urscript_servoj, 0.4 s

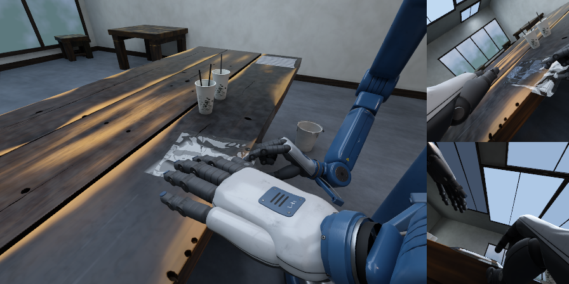R joints -23 16 -28 96 -122 -66 136, 513 -244 788, 92 -26 -30, 24 -25 94, 22, tips 21 36 176, 22 97 178, 9 62 105, -14 57 94, -31 55 84. L joints 65 40 -95 102 62 -19 4, 674 -23 879, 13 -28 -95, -39 87 -31, 42, tips 79 -147 106, 38 -204 137, 6 -218 144, -25 -206 138, -56 -171 126. Torso joints 470. Camera 783 153 1210, -28 -77 -58, -94 33 2
servoj([-0.4087, 0.2864, -0.4921, 1.6745, -2.1266, -1.1589, 2.3780]) # right
rq_move(214) # right
set_thumb([0.021, 0.036, 0.176]) # right
set_index([0.022, 0.097, 0.178]) # right
set_middle([0.009, 0.062, 0.105]) # right
set_ring([-0.014, 0.057, 0.094]) # right
set_little([-0.031, 0.055, 0.084]) # right
servoj([1.1396, 0.6963, -1.6573, 1.7881, 1.0874, -0.3391, 0.0717]) # left
rq_move(176) # left
set_thumb([0.079, -0.147, 0.106]) # left
set_index([0.038, -0.204, 0.137]) # left
set_middle([0.006, -0.218, 0.144]) # left
set_ring([-0.025, -0.206, 0.138]) # left
set_little([-0.056, -0.171, 0.126]) # left
set_torso([0.470])

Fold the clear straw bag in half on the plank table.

servoj([-0.4113, 0.2876, -0.4904, 1.6768, -2.1248, -1.1590, 2.3770]) # right
set_thumb([0.022, 0.036, 0.176]) # right
set_index([0.021, 0.097, 0.178]) # right
set_middle([0.009, 0.062, 0.106]) # right
set_little([-0.030, 0.055, 0.084]) # right
servoj([1.1373, 0.6948, -1.6549, 1.7882, 1.0830, -0.3410, 0.0749]) # left
rq_move(177) # left
set_thumb([0.079, -0.148, 0.106]) # left
set_ring([-0.025, -0.205, 0.139]) # left
set_little([-0.057, -0.174, 0.121]) # left
